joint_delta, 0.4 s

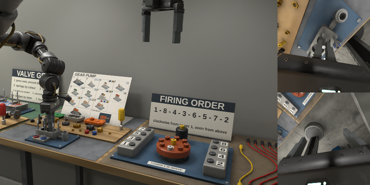R joints -30 147 39 90 -82 46 128, 499 -389 486, 0 0 -100, 0 -100 0, 110. L joints 86 35 -117 121 -66 -17 131, 398 242 62, 0 0 -100, -66 -75 0, 11. Torso joints 866. Camera 36 -891 484, 60 77 -22, 79 -61 3

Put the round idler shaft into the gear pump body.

L498501500500501497499489
